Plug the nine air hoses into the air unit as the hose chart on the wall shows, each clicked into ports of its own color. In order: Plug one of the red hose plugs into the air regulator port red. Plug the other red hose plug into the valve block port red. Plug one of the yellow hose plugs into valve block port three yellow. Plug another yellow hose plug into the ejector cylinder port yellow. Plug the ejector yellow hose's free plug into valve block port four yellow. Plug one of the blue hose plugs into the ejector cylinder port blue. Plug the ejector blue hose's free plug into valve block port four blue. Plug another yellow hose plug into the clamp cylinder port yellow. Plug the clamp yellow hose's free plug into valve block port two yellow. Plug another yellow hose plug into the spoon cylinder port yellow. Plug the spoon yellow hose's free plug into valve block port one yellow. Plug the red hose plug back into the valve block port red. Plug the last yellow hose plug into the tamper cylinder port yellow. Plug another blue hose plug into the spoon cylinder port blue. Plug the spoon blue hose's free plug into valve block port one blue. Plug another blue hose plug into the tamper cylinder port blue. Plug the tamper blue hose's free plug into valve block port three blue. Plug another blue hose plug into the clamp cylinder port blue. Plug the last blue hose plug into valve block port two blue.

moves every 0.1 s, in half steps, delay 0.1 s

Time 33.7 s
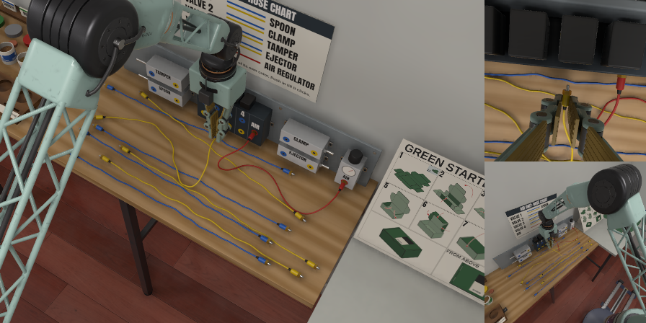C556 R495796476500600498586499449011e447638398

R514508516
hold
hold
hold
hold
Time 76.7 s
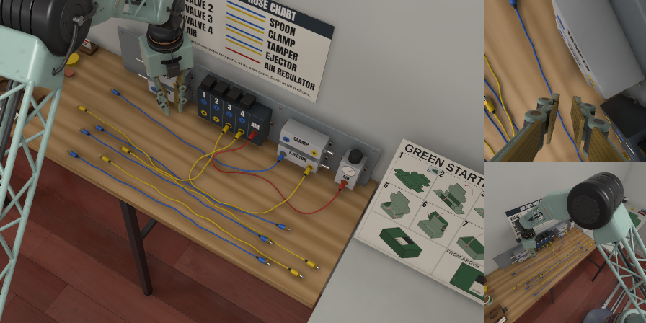C556 R455793499501600499589500545022e422640411

R383520573504462503500
R387518571504462503500
R396518565504464503500
R407518558502468502500
R430510543504478503500
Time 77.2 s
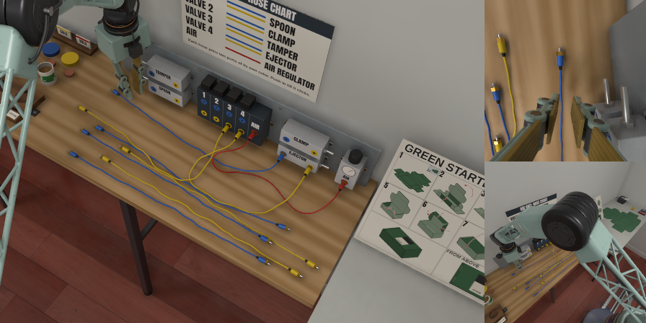C556 R426798517501600499569500572022e406649423

R451508532504486503500
R476504515
hold
R502500500
R500498500502500502500
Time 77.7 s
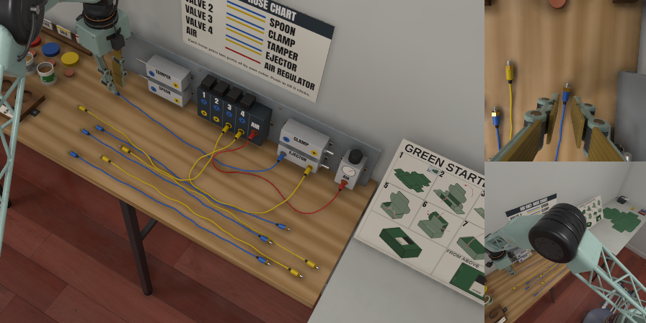C556 R417800523501600500562500578022e403651425

R500504500
R502520500
R502534500
R502540500500502500500
R502530498
